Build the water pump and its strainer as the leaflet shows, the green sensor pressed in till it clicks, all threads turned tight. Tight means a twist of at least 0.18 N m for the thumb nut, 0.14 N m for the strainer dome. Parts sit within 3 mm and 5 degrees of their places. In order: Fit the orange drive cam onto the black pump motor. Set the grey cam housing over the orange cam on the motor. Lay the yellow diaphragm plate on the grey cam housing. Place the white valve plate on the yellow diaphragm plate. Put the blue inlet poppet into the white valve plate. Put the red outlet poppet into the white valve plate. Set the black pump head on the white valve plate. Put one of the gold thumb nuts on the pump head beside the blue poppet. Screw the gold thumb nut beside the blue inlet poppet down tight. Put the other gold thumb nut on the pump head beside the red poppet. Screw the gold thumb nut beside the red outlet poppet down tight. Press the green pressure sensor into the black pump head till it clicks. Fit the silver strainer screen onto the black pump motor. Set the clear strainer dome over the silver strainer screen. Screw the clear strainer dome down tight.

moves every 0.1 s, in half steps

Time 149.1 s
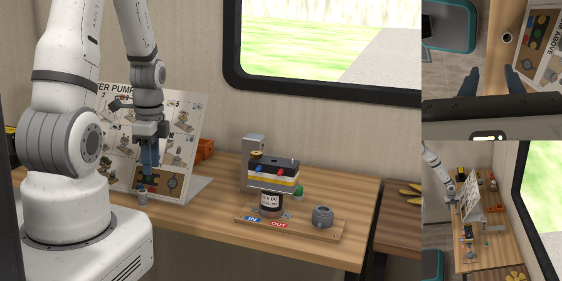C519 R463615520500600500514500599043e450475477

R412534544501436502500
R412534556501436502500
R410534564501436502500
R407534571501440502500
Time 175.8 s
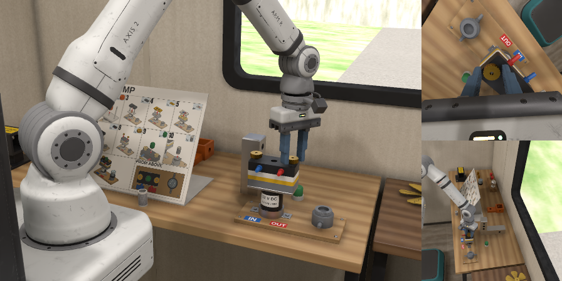C519 R549604510501600500418501443035e489486471

R500500500500382500500
R500500500500382500500
R500500500498382501500
R500500500498382501500
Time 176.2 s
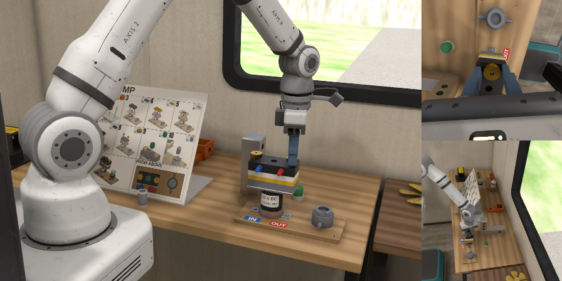C519 R549604510501600499492499400035e489486471

R500500500500390500480
R500498500500430500500
hold
hold
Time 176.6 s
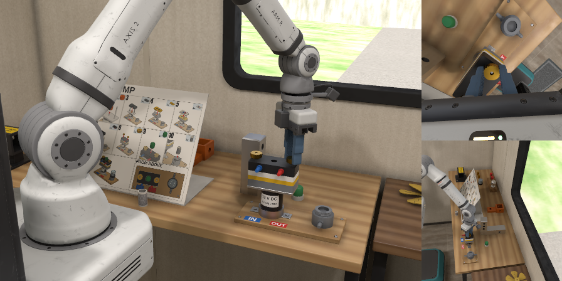C519 R549604510501600499534499406025e489486471

R500500500
hold
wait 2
R500500500500548500500
R500500500502598499500
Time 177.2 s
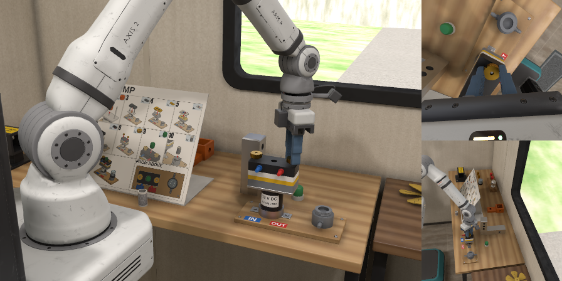C519 R549604510501600499509499400024e489486471

R500500500502616499500
R500500500502618499500
R500500500502618499500
R500500500502618499500
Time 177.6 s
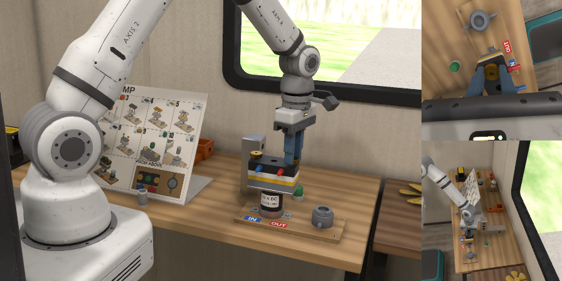C519 R549604510500600499429500430024e489486471

R500500500502618499500
R500500500502618499500
R500500500501618497500
R500500500499618498500
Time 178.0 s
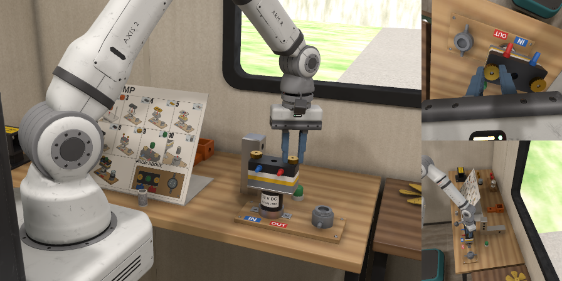C519 R549604510500600500401500511024e489486471

R500500500499618498500
R500500500499618498500
R500500500499618498500
R500500500499618498500
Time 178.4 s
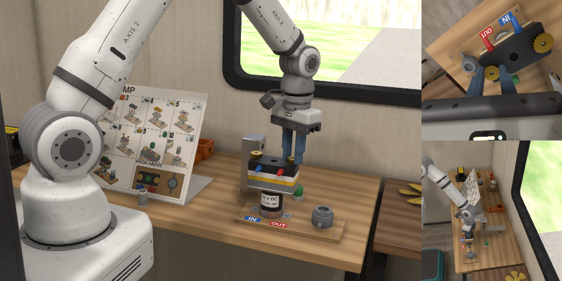C519 R549604510500600500446500584024e489486471

R500500500499618498500
R502500499499618498500
R502500499499618498500
R502500499499618498500
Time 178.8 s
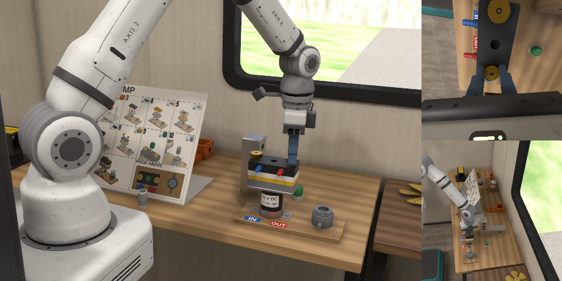C519 R549604510500600500532500595024e489486471

R502500499499618498500
R502500499499618498500
R502500499499618498500
R502500499499618498500
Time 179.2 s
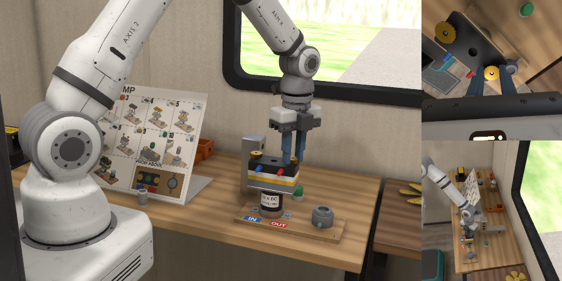C519 R549604510500600500594500535024e489486471

R502500499499618498500
R502500499499618498500
R502500499499618498500
R500500500499610498510
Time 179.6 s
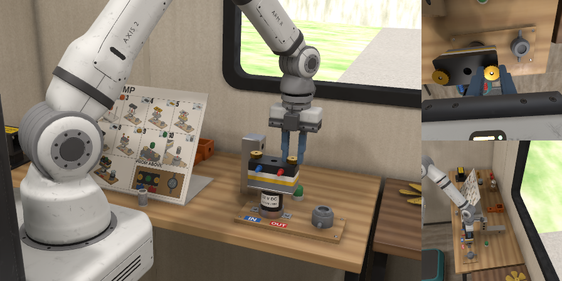C519 R549604510501600500587500450024e489486471

R500500500500570500500
hold
R499500498497504499500
R499500498497492499500
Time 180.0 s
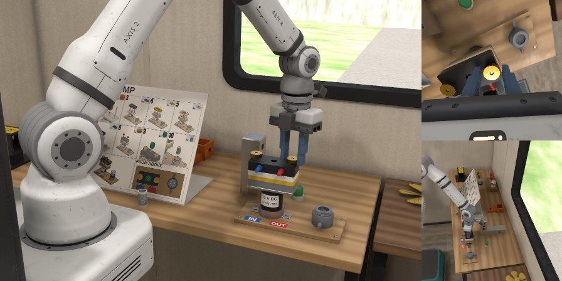C519 R549604510501600499575499433034e489486471

R500500500500450500500
R500500500500408500500
R500500500500388500500
R500500500500384500500
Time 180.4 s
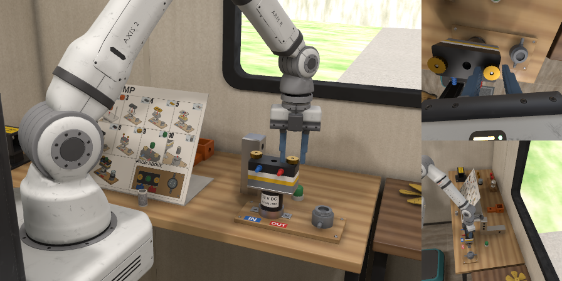C519 R549604510501600500600499495034e489486471

R500500500500382500500
R500498500500382500500
R500498500498384501500
R500500500498384501500
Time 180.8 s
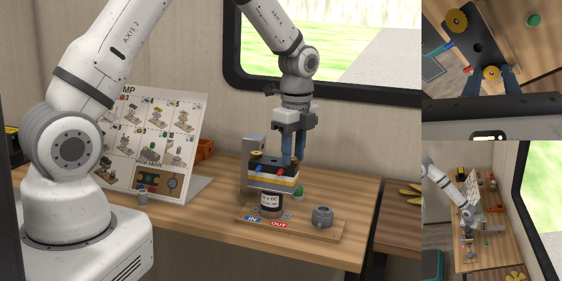C519 R549604510501600499567500574034e489486471

R500500500501384502500
R499500498501384502500
R499500498500382500500
R500500500500382500500
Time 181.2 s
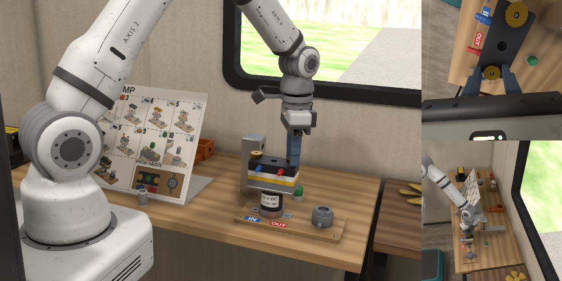C519 R549604510501600500485500599034e489486471

R500500500498384501500
R500500500498384501500
R500500500500384500500
R500498500500392500481
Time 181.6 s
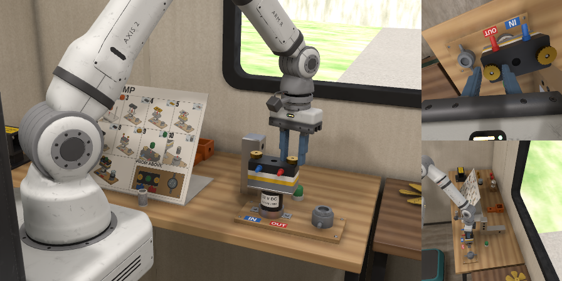C519 R549604510501600500415501553034e489486471

R500498500500432500500
R500500500500476500500
R500500500500496500500
hold
hold
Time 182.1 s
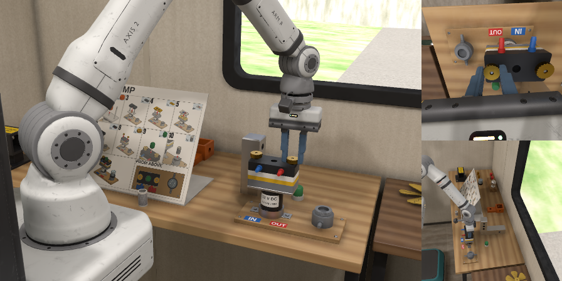C519 R549604510501600500406501534026e489486471

R500500500500538500500
R500500500500574500500
R500500500500588500500
R500500500500588500500
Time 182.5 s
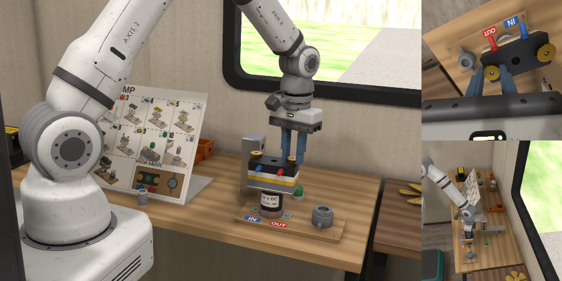C519 R549604510500600500430501571026e489486471

R500500500500588500500
R500500500500588500500
R500500500500590500500
R500500500499590498500
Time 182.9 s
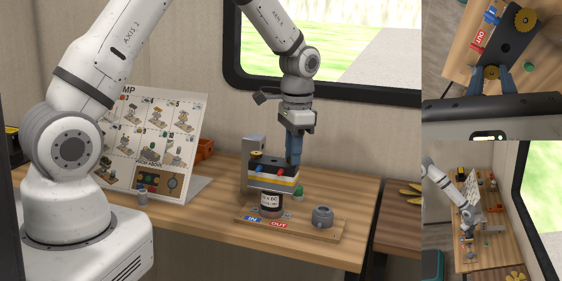C519 R549604510500600500489500599026e489486471

R500500500499588498500
R500500500500584500500
R500500500500566500500
R500500500500544500500
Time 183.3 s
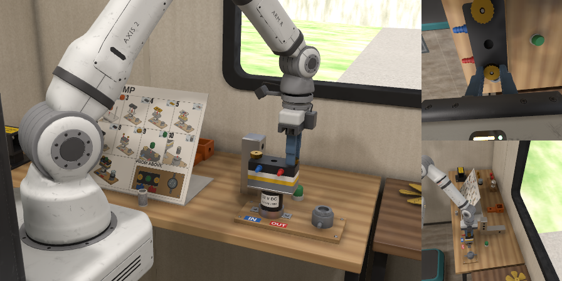C519 R549604510500600500547500588026e489486471

R500500500500534500500
R500500500500532500500
R500500500500532500500
R500500500500532500500
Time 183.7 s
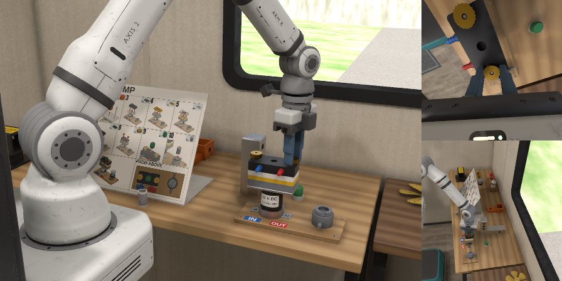C519 R549604510500600500568500574026e489486471

R500500500500532500500
R500500500500532500500
R500500500499534498500
R500500500499532498500
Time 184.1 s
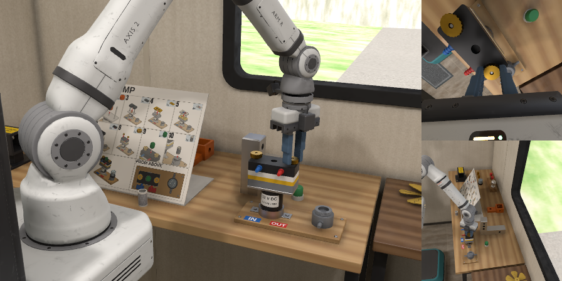C519 R549604510501600499584500555025e489486471

R500500500500524500500
R500500500500516500500
R502500499500510500500
R500500500500510500500
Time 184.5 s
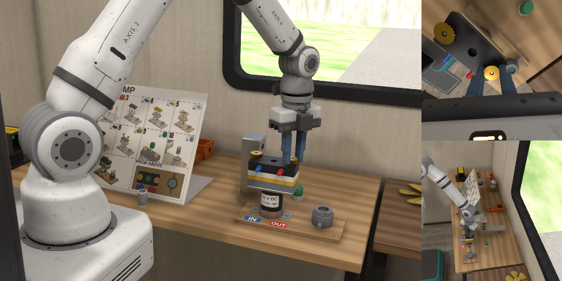C519 R549604510501600499590500543024e489486471

R500500500500512500500
R500500500500512500500
R500500500500520500500
R500500500500528500500
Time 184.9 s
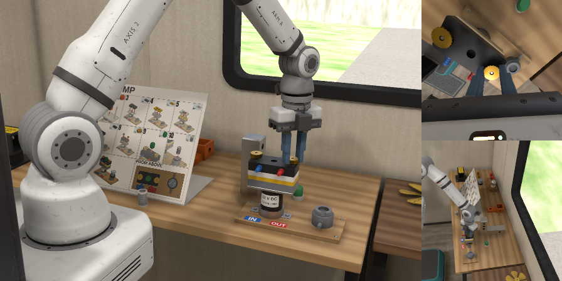C519 R549604510501600499594500533024e489486471

R500500500500524500500
R500500500500492500500
hold
hold
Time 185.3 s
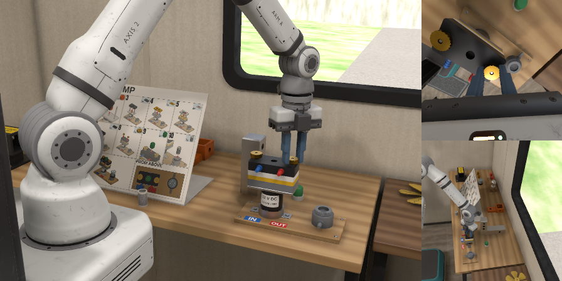C519 R549604510501600499595500531024e489486471

hold
hold
R500500500500524500500
R500500500500546500500
R500500500500536500500
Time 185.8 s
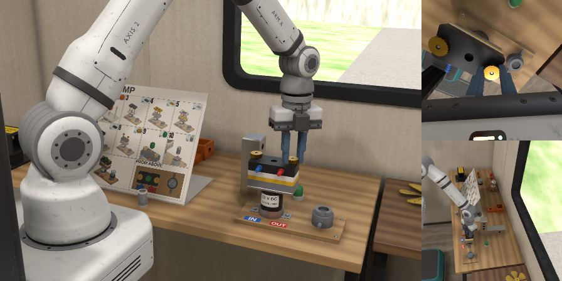C519 R549604510500600499599500515024e489486471

R500500500500516500500
hold
hold
R500500500500502500513
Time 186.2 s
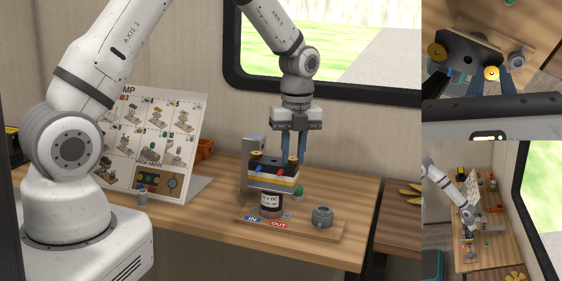C519 R549604510500600499600500510024e489486471

hold
hold
hold
R500496500
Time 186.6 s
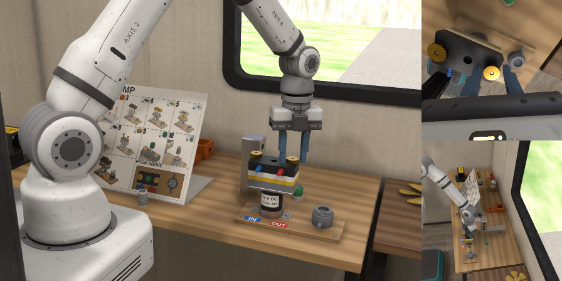C519 R549604510500600499600500509037e489486471

R500482500
R500466500
R502448503
R507444512500496500507
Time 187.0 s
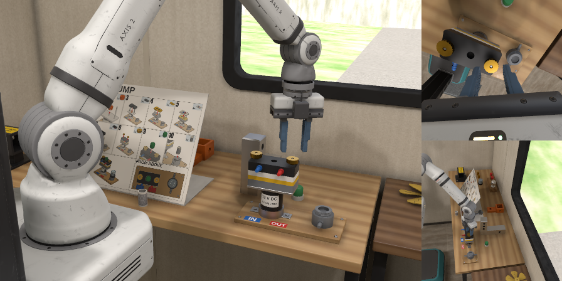C519 R550595511501600499600499509037e487484469

R525480541500488500500
R540526569500480500500
R544566581501478502500
R536584574501480502500
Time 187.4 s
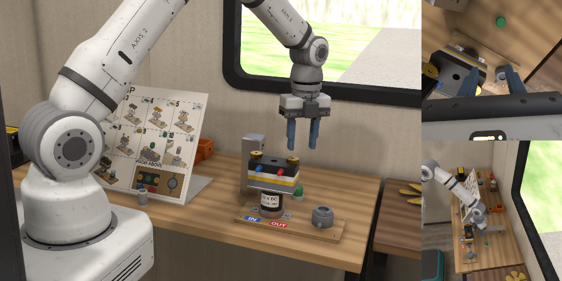C519 R558603525500600499597500523044e493491477

R524588563502482499500
R518586552502484499500
R513578541502488499500
R509568530502490499500
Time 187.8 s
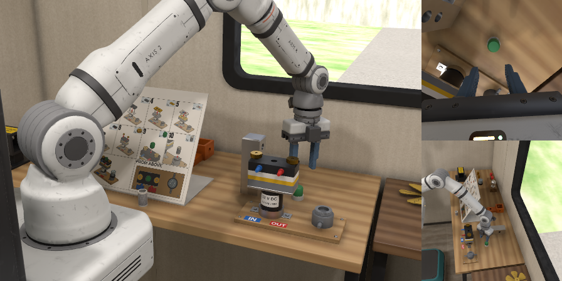C519 R561620535500600500594500533044e502506488

R505554523502492499500
R500540516500494500500
R501522509
hold
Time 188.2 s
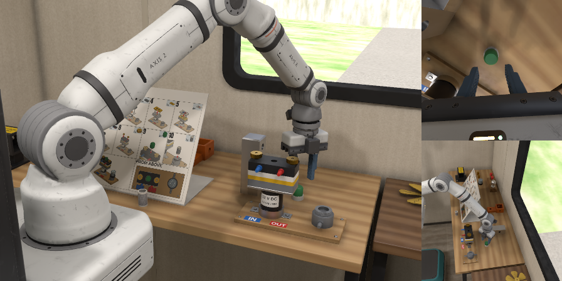C519 R562628539500600500593500537044e505513492

hold
hold
R499512503
R499524505
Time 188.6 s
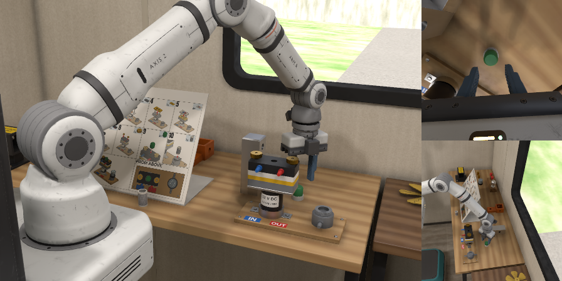C519 R562630539500600500593500537044e505513492

R497530507
R497530507
R497526507
R497522507
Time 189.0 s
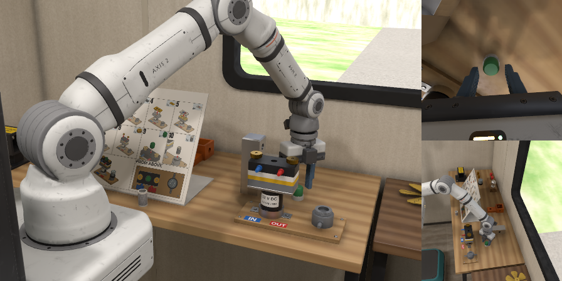C519 R561636540500600500593500537044e506517494

R497516507
R499512505
hold
R498502501
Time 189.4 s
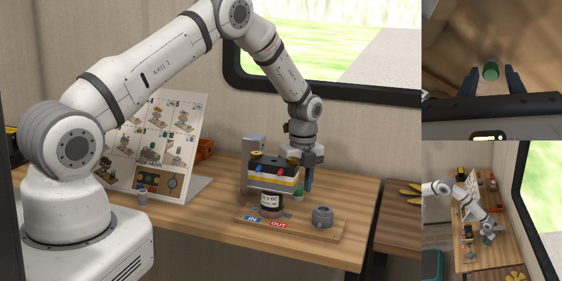C519 R561638541500600500593500537044e507519495

hold
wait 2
R499500498500500500472
hold
hold
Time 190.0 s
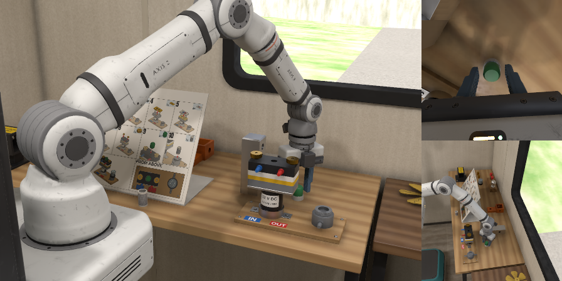C519 R560638541500600500593500537042e506519495

hold
hold
hold
R500496500
